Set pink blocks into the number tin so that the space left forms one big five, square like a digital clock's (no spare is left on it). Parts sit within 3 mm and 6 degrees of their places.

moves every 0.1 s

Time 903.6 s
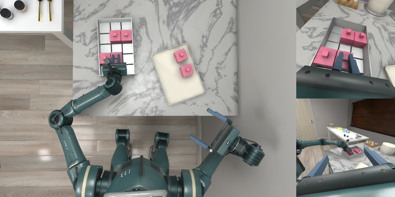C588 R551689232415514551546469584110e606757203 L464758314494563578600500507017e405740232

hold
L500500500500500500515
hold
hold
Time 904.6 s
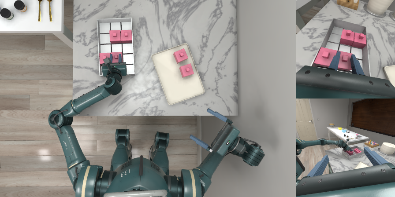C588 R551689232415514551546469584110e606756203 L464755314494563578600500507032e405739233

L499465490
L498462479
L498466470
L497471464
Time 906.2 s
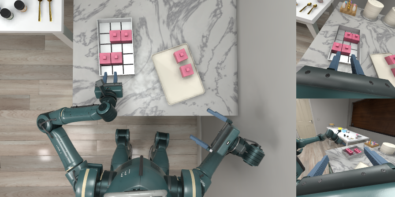C588 R551689232415514551546469584110e606756203 L463730286494563577600500507032e399727231

hold
hold
hold
hold
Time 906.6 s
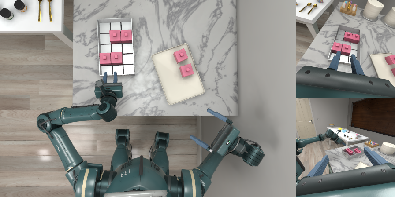C588 R551689232415514551546469584110e606756203 L463730286494563577600500507032e399727231

done
